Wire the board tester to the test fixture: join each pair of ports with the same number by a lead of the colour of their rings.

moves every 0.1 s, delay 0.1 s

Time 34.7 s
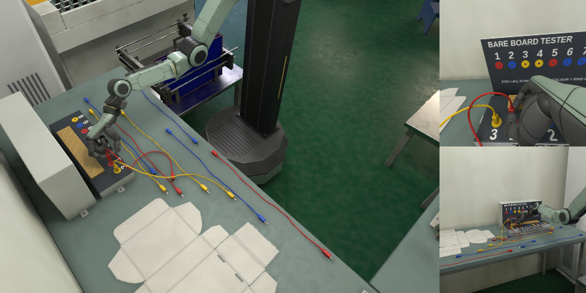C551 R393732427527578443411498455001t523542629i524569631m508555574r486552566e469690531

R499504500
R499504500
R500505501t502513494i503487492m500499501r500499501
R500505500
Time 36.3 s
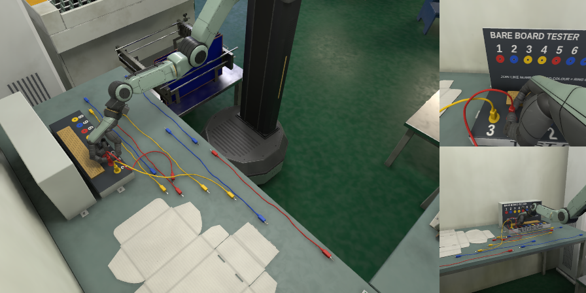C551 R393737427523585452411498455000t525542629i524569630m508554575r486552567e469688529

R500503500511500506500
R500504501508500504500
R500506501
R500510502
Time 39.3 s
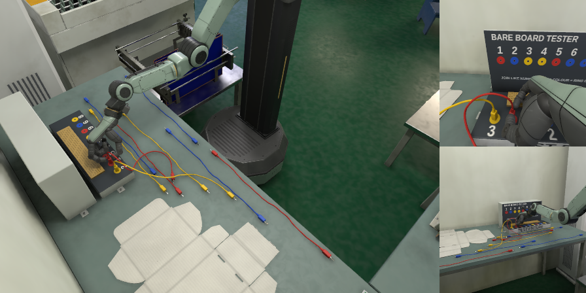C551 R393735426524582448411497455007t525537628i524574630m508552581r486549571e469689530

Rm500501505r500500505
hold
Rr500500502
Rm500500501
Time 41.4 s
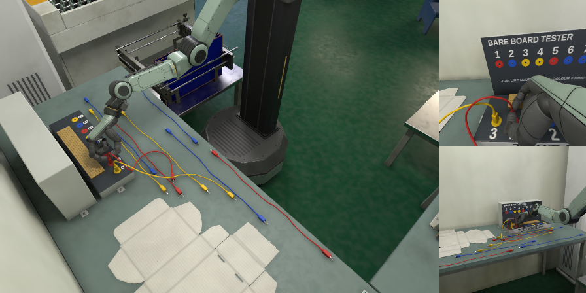C551 R393735426527577442411497455000t524542629i525568631m508553579r486549571e469689531

R502517500
R501511500
R501507500t502530481m500501499r500502499
hold
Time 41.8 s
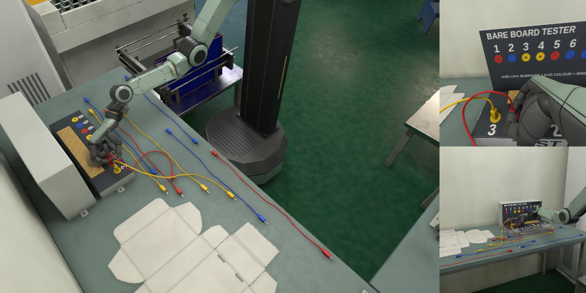C551 R393738426527577442411497455000t525542629i525568631m508554577r486550568e468689531

hold
R501503500
R501502500
R501500500
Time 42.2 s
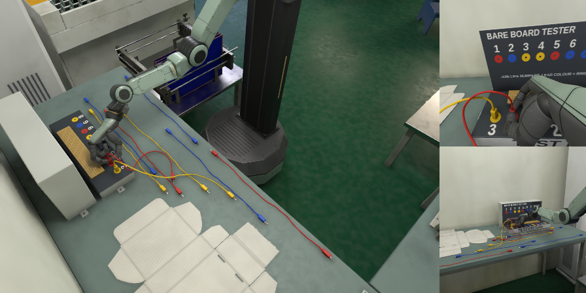C551 R393738426527577443411497455000t525542629i525569631m508555576r486552568e469689531

R501499500
hold
R500499500
hold
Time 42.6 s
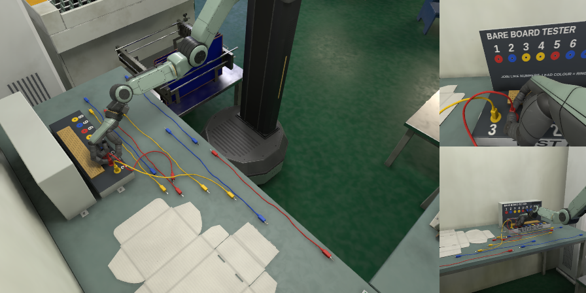C551 R394738426527577443411498455000t524543629i524569632m508555576r486552568e469689531

hold
hold
Rt502529480i507471477
R500498500
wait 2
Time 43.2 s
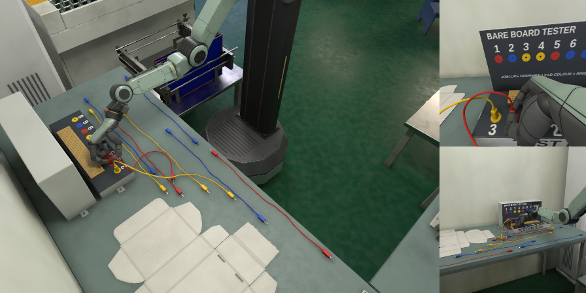C551 R394738426527577443411498455000t523543629i524569632m508555576r486552568e469689531

Rt501516492i503483490
R499500500t501500500i500499500
R499500500t501499500i499501500
R500501500t501499500
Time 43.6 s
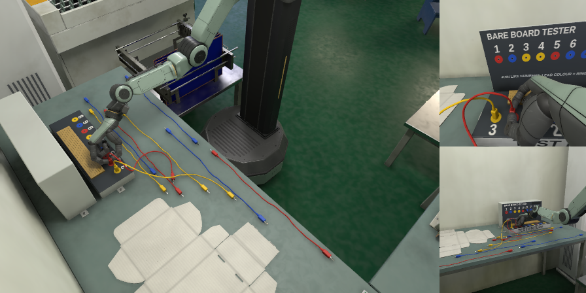C551 R393738426527577443411498455001t523542629i526569633m508555576r486552568e469689531

Ri499501499
Rt500499500
R500498502t500495499i499505499m500500501r500500501
R499492504t500491501i499509499m500499506r500498505
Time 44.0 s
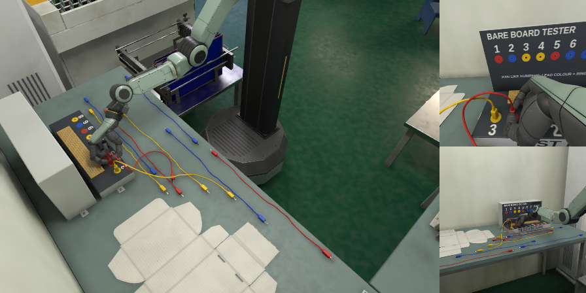C551 R394738426527577443411498455004t523540629i524571632m508555576r486552568e469689531

R499486506501500501500t499493500i499509499m500500507r500497508
R501481508502500502500t499497500i500504499m500500507r500497508
R507475509505499503500t499501499m500499506r500499506
R516471509508498505500i500499500m500499505
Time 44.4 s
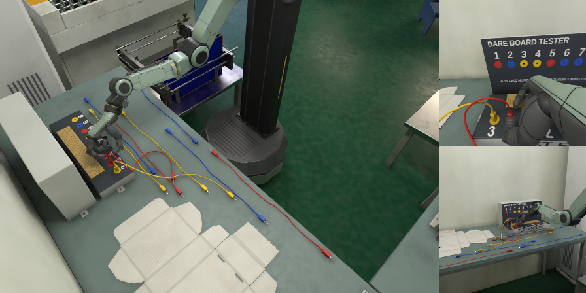C551 R394731429525579445411497455015t523533629i523580630m508554584r487548577e470691533

R527469508512498507500i500499500m500499504r500500502
R536469506515498509500
R544472505518497511500r500500501
R552476505520497513500m500500501
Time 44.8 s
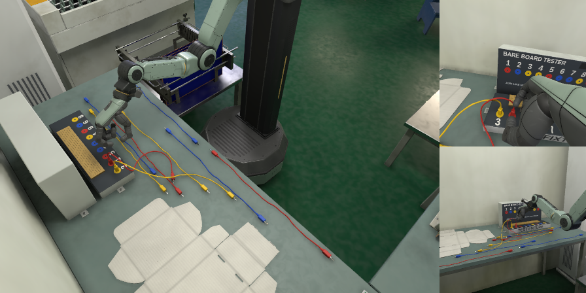C551 R406718434516591461412495452013t522534628i523579630m508553589r487548579e477695533

R557484505521497513500
R559492505522497513500
R559502504522497513500
R560511504522497513500
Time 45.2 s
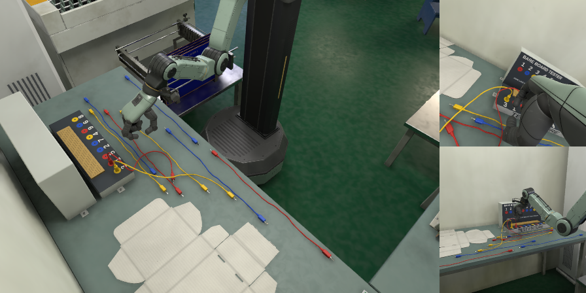C551 R429713437497600491416492447013t522534628i523579630m508552590r486549580e491699528

R559519504522497512500
R558523504522497513500
R557525504522497513500
R557525504521497513500
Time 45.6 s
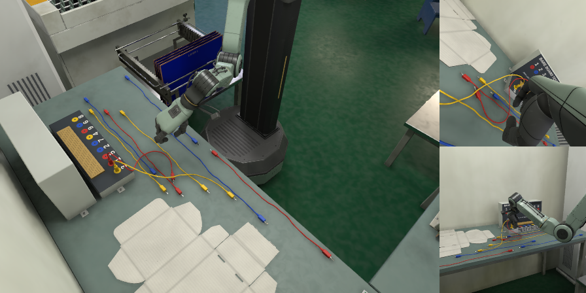C551 R454721441477595522419494442013t522534628i523579630m508552590r486549580e506701526

R556522504521497513500
R555520505521497512500
R550517504519497511500
R544517504517498510500
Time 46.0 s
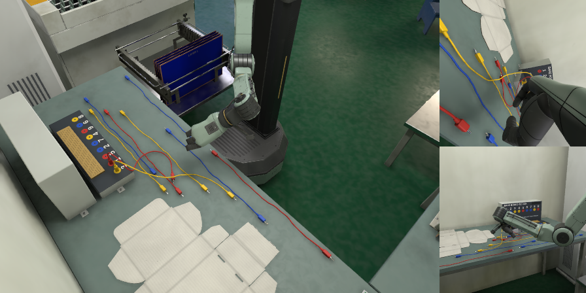C551 R477729444458578547423497437013t522534628i523579630m508552590r486549580e520701523

R534516503513499508500
R524514502509499505500
R514512501505499503500
R506509500502500501500
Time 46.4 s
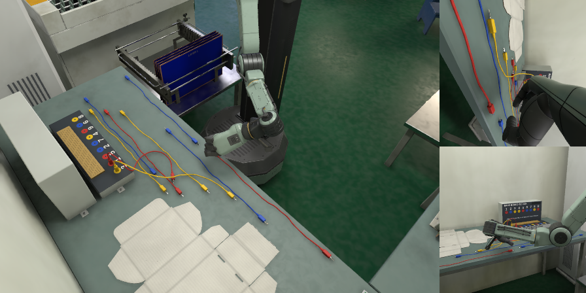C551 R490735445449563559424499435013t522534628i523579630m508552590r486549580e528698519

R501505500501500499500
hold
hold
R500500501
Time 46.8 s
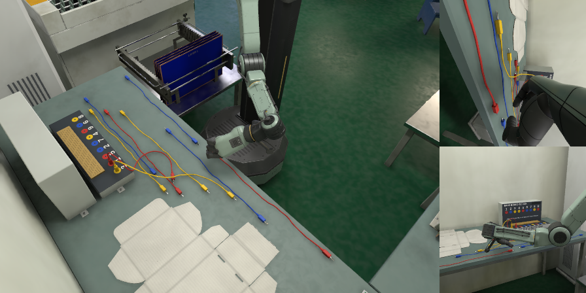C551 R491737445449562560424500435013t522534628i523579630m508552590r486549580e529697518

R500501501i500499500
R500504500t500501500
R499508500t501506498i501494498m500500498r500500498
R498513501t500502500i500498500m499500500r500500501
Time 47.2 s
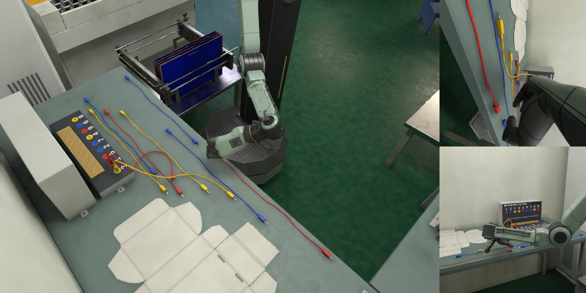C551 R491738445449562560424500435012t522535628i523578630m508552590r486549580e529697518

R498519502500499501500t500504499i500496499m500500499r500500499
R498520502t500497501i500501501m500500501r500500501
R499518501t500498501
R499512501
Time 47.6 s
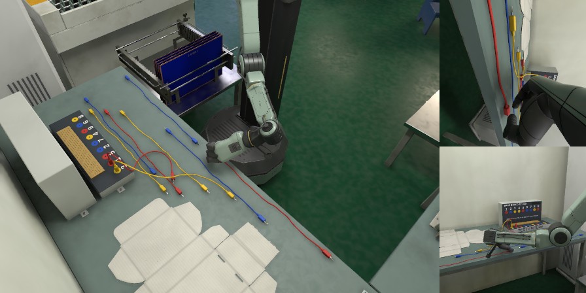C551 R490746446448561560425500434008t523537628i524575630m508552589r486549579e529698519

R499507501
R499504500
R500501500
hold
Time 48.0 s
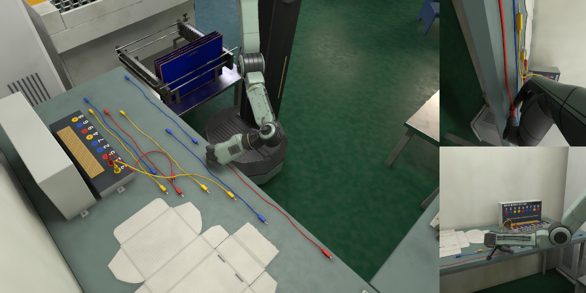C551 R490749446448561559425500434009t522536629i524576630m508552589r486549580e529697518

Rt500501500
Ri500499500
Rt500505500i500496500
Ri500495500
Ri500495500
Ri501495500
